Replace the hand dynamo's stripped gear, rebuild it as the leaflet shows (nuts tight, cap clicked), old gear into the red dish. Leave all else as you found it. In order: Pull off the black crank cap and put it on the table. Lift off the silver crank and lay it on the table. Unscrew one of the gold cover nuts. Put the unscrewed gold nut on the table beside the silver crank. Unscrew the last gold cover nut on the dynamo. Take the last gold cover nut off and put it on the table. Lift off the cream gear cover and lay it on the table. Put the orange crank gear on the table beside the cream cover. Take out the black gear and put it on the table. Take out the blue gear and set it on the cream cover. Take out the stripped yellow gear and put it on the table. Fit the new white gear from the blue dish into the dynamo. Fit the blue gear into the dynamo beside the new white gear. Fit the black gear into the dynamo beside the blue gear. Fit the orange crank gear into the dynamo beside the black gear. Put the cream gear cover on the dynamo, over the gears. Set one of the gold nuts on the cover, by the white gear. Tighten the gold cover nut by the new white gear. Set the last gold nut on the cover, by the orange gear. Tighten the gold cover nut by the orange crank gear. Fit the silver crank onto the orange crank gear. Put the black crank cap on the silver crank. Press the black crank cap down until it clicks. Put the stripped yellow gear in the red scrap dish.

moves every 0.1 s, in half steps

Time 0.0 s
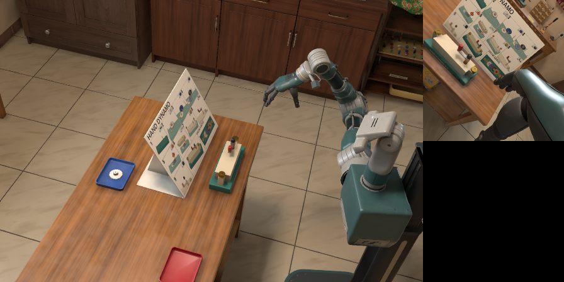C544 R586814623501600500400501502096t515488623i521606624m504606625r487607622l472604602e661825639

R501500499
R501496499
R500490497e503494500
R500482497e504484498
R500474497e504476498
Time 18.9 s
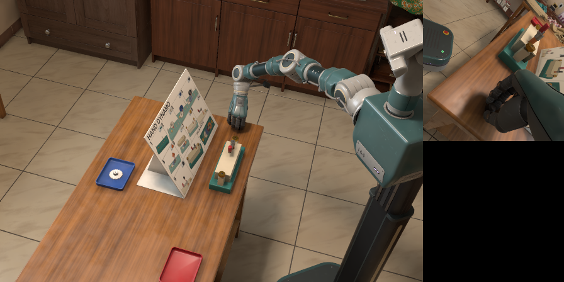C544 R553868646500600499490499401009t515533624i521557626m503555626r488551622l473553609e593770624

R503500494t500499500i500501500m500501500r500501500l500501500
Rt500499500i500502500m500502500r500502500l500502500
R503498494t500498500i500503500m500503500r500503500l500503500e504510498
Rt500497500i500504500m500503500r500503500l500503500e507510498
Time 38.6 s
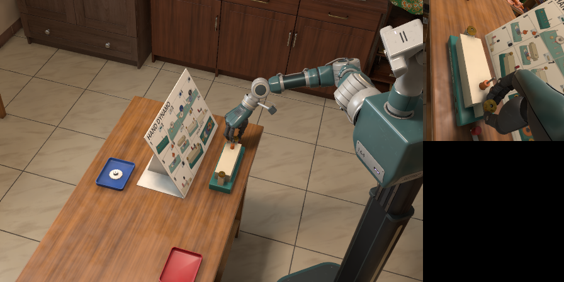C544 R545849611500600500418500443018t515531624i523564625m506563625r490543556l478542551e641776626

R501498499500540500500t500499500i500501500m500501500r500499500e534560458
R501498499500574500500t500499500i499502500e554598421
R503500497500596500500t500498500i499502500m500502500e550610402
R503500497500602500500m500502500
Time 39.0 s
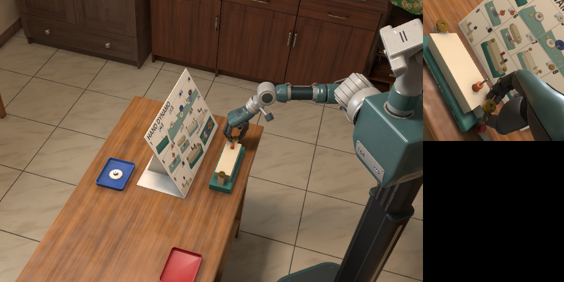C544 R546849611500600500403500475021t515529624i524566625m507565625r490542556l478542551e650793612

R500500497500604500500
R500500497500606500500
R500500497501608501500e457590379
R500500494500608500500t500499500r500500503l501498502e440568403
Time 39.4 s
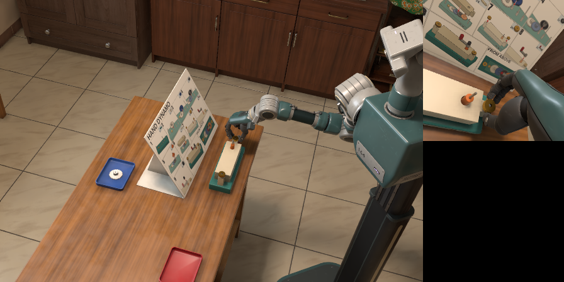C544 R546849611500600499418500557024t515528625i523567626m507567625r490542556l478542551e647813588

R500500494500608500500e428542445
R500500497501608499500t500499500r500499503l501497504e415530459
R500498500501578499500t500499500m500501500r500498506l500499505
R500498497501536499500
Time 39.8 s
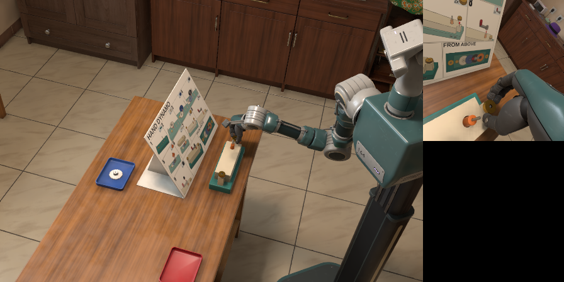C544 R545849610499600499475500597025t515527624i523567626m507567625r490541560l479539555e633820576

Rr500499504l500499503
Ri501500500r500500502l500500502
Rr500500502
Rl500500502
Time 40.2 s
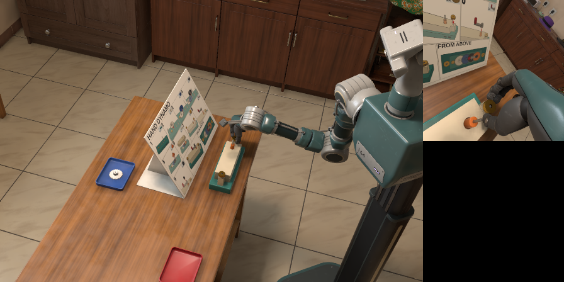C544 R546849610500600500478500598025t515527624i524567626m507567625r490540564l478539558e632821576

Rt500504500i500496500m500496500
R500500500500498500500t500505500i500494500m500495500
R500500500500496500500t500505500m500495500
Rt500502500i499498500m499500500
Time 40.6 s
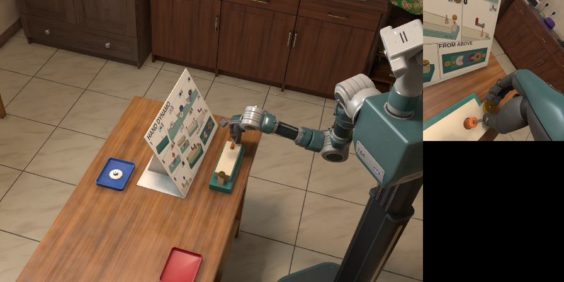C544 R545849610500600500477500597020t515529625i524563626m507564625r490540566l478539560e632821576

R501500499500484500500t501507498i499498499m500499499r500500499l501501499
R500500500500448500500t502511496i499495498m500497498r500500497l501500497
R501500501501412499500t502512496i499494498m500496498l501500497e580452585
R504498501501394501500t501512497m500495499r500500497l501500497
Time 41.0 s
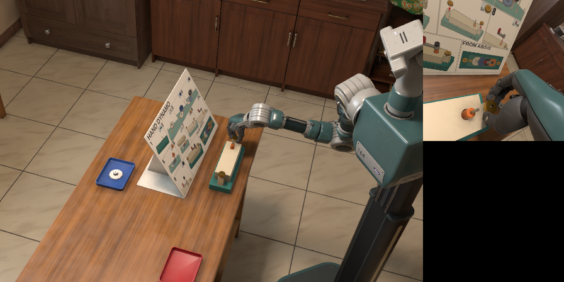C544 R545850610501600500438500578018t517530624i524563625m506563624r490540563l479539557e640816585

R501498501501392501500m500496499r500500497l501500497
R501498501500392500500t498511497i499494498r500500497
R500498500500394500500r500500497l500500498
R500498500500402500500r500500497l500500498
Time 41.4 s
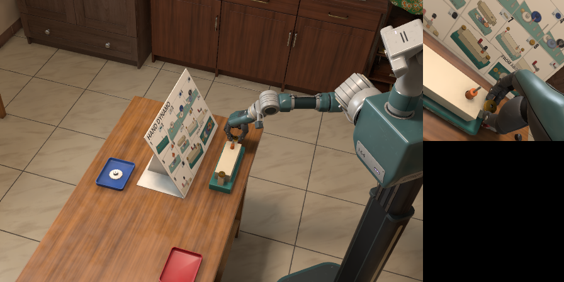C544 R546849611501600500402500522017t517531624i524563625m506563625r491540560l479539554e651795609

R500498500500410500500
R500500500500416500500t498511497r499501498l500501498e450382587
R499500501500422500500e448432550
R497498503500428500500e462498511
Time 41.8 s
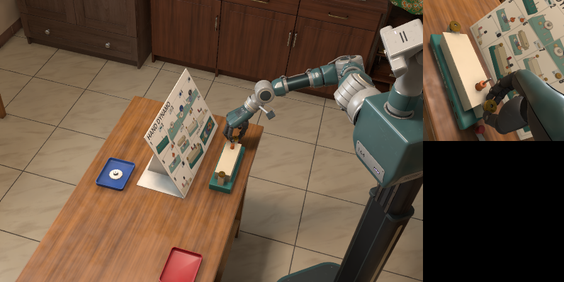C544 R545849611501600500410501456017t516531624i524563625m506563625r490540557l479540552e643773627

R499498501499450501500t498510497r500501499l500501499
hold
hold
R499498499t497510497r500502499l500501499
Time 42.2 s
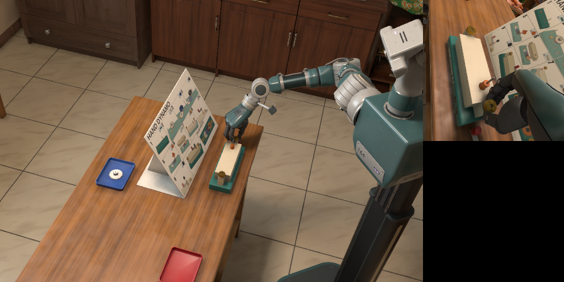C544 R545849611500600499418499443017t516531624i524564625m506563625r490541556l478541551e641776626

Rt498508498i499494499m500497499r500501500
Rt499503499i500498499m500499499l501500500e500512494
R499498499501506501500t501500500i500501500m500501500r500499500l500499501e508524486
R500498500501536501500t500499500i500501500m500501500r500499500e532556459
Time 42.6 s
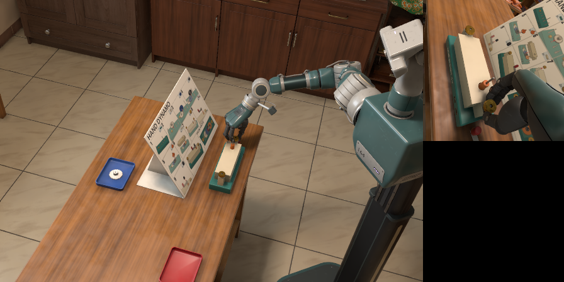C544 R545849611499600500416499446020t516530624i524565625m506564625r490542556l478541551e642778625

R501498499500572500500t500498500i500502500m500502500e554594424
R503500497500594500500t500498500i500502500m500502500e550608405
R501500496500602500500m500502500
R500500497500604500500e507604384
